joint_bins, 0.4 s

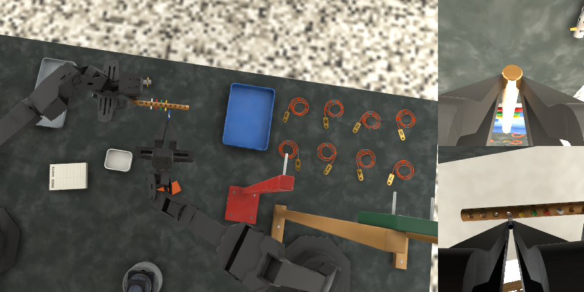R joints 68 39 91 -101 68 138, 434 -33 108, 99 4 -11, -2 99 12, 3. L joints 38 37 59 20 69 -56, 480 62 118, 3 -42 -91, 100 2 2, 13. Camera 247 -185 965, 16 1 -99, 9 -100 0

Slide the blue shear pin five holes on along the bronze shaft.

133 126 128 132 131 126 4 128 128 128 128 128 128 34
